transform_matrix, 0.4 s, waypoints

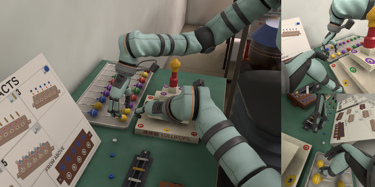R 510 -44 850, -9 -14 -99, 53 83 -17, 32, tips 13 17 105, 20 62 106, 6 61 105. L 402 33 888, -8 -54 -84, -98 20 -4, 81, tips 13 10 103, 20 -88 105, 5 -90 105. Base. Camera 403 713 1398, 6 -84 -54, -100 -8 2
right matrix: -0.841 0.532 -0.094 0.510 0.540 0.829 -0.143 -0.044 0.001 -0.171 -0.985 0.850; gripper: 0.032; thumb: 0.013 0.017 0.105; index: 0.020 0.062 0.106; middle: 0.006 0.061 0.105
left matrix: -0.189 -0.979 -0.077 0.402 -0.819 0.200 -0.538 0.033 0.542 -0.039 -0.840 0.888; gripper: 0.081; thumb: 0.013 0.010 0.103; index: 0.020 -0.088 0.105; middle: 0.005 -0.090 0.105
base: 0.000 0.000 0.000

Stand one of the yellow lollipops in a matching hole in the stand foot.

right matrix: -0.846 0.525 -0.094 0.509 0.533 0.834 -0.145 -0.043 0.002 -0.172 -0.985 0.833; gripper: 0.033; thumb: 0.013 0.016 0.105
left matrix: -0.189 -0.979 -0.076 0.402 -0.819 0.200 -0.538 0.033 0.542 -0.039 -0.839 0.887; gripper: 0.080; thumb: 0.012 0.010 0.104; middle: 0.004 -0.089 0.105
